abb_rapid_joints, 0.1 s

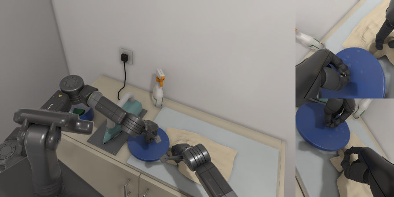R joints 106 61 -92 121 -100 59 -157, 473 -179 33, -3 -3 -100, 77 64 -4, 0, tips 33 78 94, 29 109 121, 5 40 64, -10 38 59, -22 37 55. L joints 107 17 -93 109 59 -88 94, 495 -19 37, 0 0 -100, -100 0 0, 4, tips 15 -38 124, 21 -52 125, 3 -63 125, -12 -52 121, -27 -54 109. Torso joints 173. Camera -12 -327 836, 62 41 -68, 58 -81 4
T_ROB_R: MoveAbsJ [105.6,61.3,-91.9,120.9,-99.9,58.9,-156.6], vmax, fine, tool0;
T_ROB_R: g_MoveTo 0.0;
T_ROB_R: Set_thumb [32.9,78.5,94.3];
T_ROB_R: Set_index [29.0,109.4,121.2];
T_ROB_R: Set_middle [5.2,40.2,64.4];
T_ROB_R: Set_ring [-9.7,37.6,59.0];
T_ROB_R: Set_little [-21.9,37.3,54.8];
T_ROB_L: MoveAbsJ [107.2,17.2,-93.2,109.4,58.7,-88.3,93.6], vmax, fine, tool0;
T_ROB_L: g_MoveTo 4.4;
T_ROB_L: Set_thumb [14.6,-38.2,124.2];
T_ROB_L: Set_index [21.1,-51.7,125.0];
T_ROB_L: Set_middle [3.3,-63.5,124.7];
T_ROB_L: Set_ring [-12.4,-51.8,121.1];
T_ROB_L: Set_little [-27.5,-53.6,109.4];
Set_torso [172.6];

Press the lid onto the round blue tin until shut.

T_ROB_R: MoveAbsJ [106.1,60.7,-91.6,121.0,-99.7,59.5,-155.9], vmax, fine, tool0;
T_ROB_R: Set_thumb [33.1,78.1,94.8];
T_ROB_R: Set_index [28.7,109.3,121.4];
T_ROB_R: Set_middle [5.2,39.8,64.6];
T_ROB_R: Set_ring [-9.6,37.7,58.9];
T_ROB_R: Set_little [-21.5,37.4,55.0];
T_ROB_L: g_MoveTo 0.0;
T_ROB_L: Set_thumb [14.6,-56.8,117.2];
T_ROB_L: Set_index [20.5,-47.8,123.5];
T_ROB_L: Set_middle [4.6,-49.9,119.1];
T_ROB_L: Set_ring [-12.4,-51.7,121.1];
T_ROB_L: Set_little [-27.4,-53.6,109.4];
